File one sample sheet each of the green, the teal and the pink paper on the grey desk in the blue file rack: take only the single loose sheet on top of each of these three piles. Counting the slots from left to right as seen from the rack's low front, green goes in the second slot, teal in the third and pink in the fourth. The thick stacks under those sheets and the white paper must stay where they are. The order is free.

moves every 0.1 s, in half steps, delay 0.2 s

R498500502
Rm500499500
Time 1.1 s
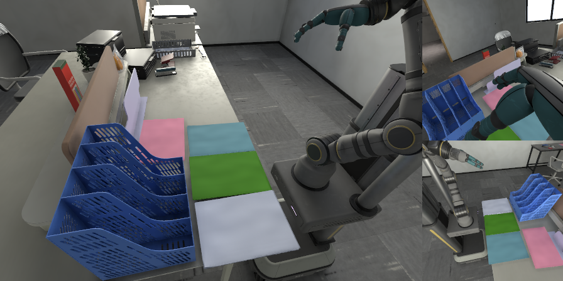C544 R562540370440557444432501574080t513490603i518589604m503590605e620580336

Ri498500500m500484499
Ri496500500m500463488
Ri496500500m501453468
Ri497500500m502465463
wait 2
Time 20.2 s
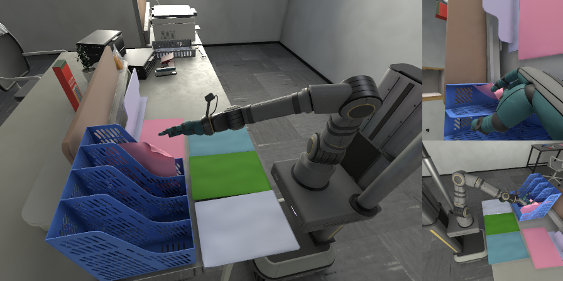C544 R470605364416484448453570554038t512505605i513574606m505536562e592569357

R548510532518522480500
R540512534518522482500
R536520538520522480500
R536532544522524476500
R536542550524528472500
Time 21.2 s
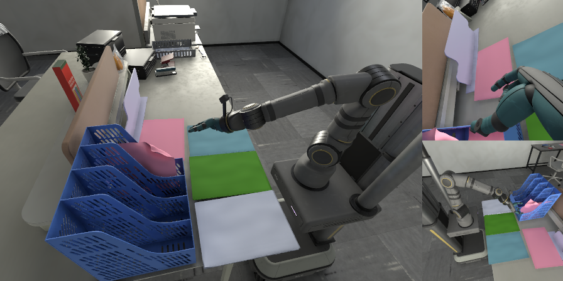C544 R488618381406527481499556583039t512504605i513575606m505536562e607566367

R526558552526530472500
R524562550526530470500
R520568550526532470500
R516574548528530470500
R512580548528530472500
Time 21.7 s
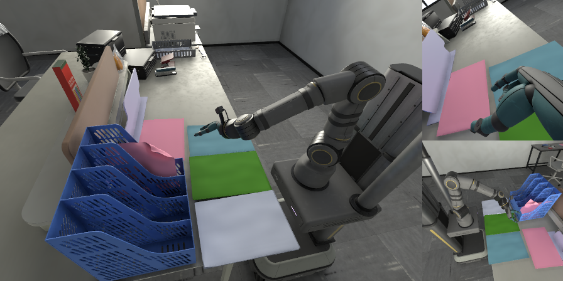C544 R494631393412547508527537589039t512504605i513575606m505536562e600566371

R508584546526530472500
R506586540524528474500
R502580534522524476500
R500570528520520480500
R498554520514516486500
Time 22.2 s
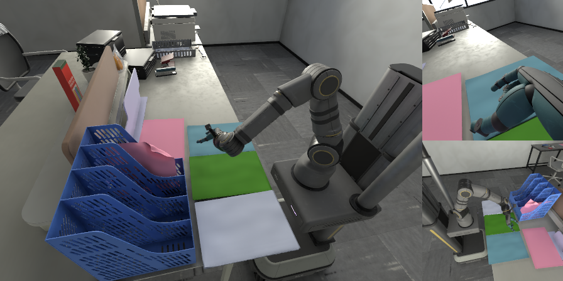C544 R496648403427559535551512585039t512504605i513575606m505536562e580571382

R498538514510510490500
R498520508
hold
R500502500
hold
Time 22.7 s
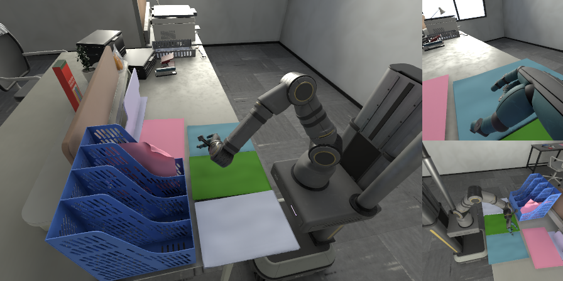C544 R496657407436561546559500581039t512504605i513575606m505536562e567580386

hold
R492510504
R484522510
R472540516
R468550518
R472554514
R480552510500500500500
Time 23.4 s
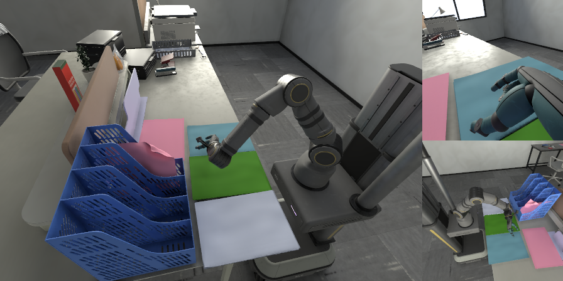C544 R494660408436561546559500581039t512504605i513575606m505536562e564582387

R490540506
R496528504
R498516502
hold
hold
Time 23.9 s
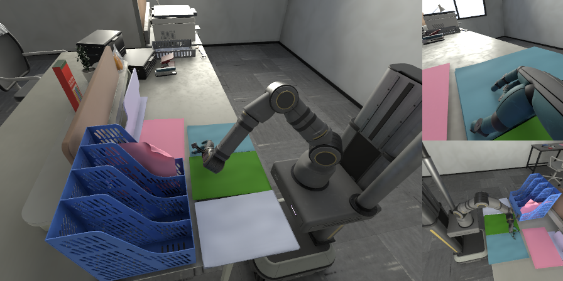C544 R490669410436561547559500581039t512504605i513575606m505536562e557589388

R498502500t499505500i499496500
Rt499509500i500492500m500500497
Rt499511500i500489500
Rt499510500
Rt499506499m500500497
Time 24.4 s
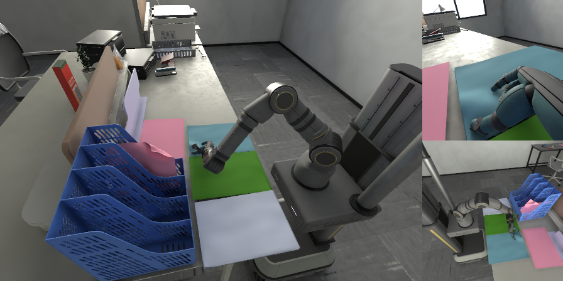C544 R490670410436561547559500581036t514506605i513573606m505537561e557589388

Rt499505499
Ri499496499m500500497
Rt498499500i499499499m500500499
Rt498499500m500500502
Ri499499500m500500503
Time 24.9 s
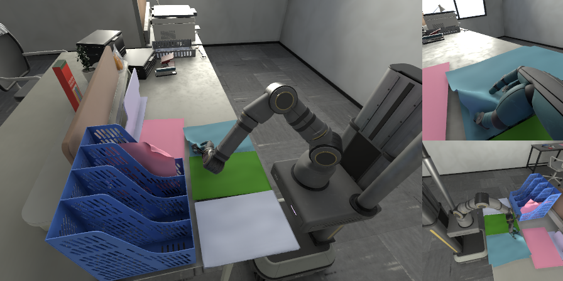C544 R490671410436561547559500581023t514515604i514566606m506537557e557589388

Rm500500503
R500502500m500500503
R502502502t499504500i500494500m500500501
Rt499508499i500490499m500500498
R504502504t499511498i500488498
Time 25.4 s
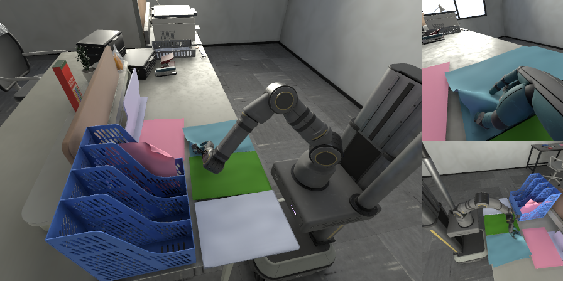C544 R490670410436561547559500581023t514515604i513566605m506536560e557589388

R504502506t499510498i500489498m500500497
R504502508t500508499i501491498m500500497
R504502508t500506499
R504500506t499505499i500494499m500500497
R504500508t499505499
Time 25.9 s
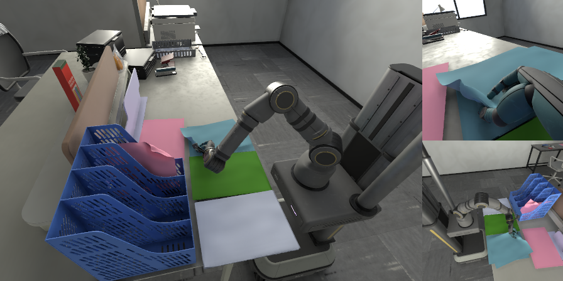C544 R491671411436561546559500581006t514526603i514553604m506537556e557589388

R504500508t499505499i500496499
R504500508i500496499m500501499
R506500508t499505499m500501499
R506500508
Ri501496499
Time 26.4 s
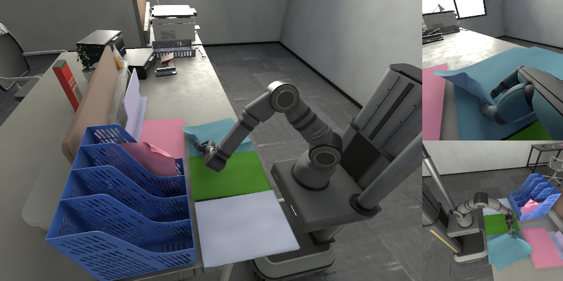C544 R492671413436561546559500581001t514530602i514549603m506537553e558588389

R504500506
R504500506i501496499
R504502508t499504499
R504502506
Ri500496499
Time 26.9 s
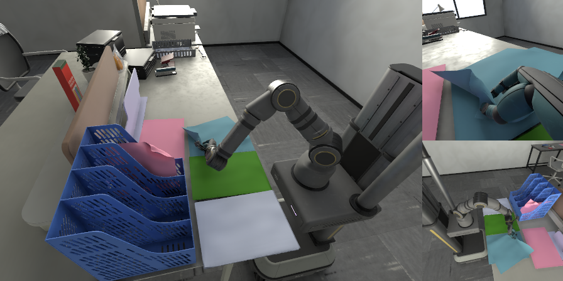C544 R493671414436561546559500581000t514531602i514548603m506537553e559588389

Rt499504499
R500500502
Rt499505499
hold
Ri501496499
hold
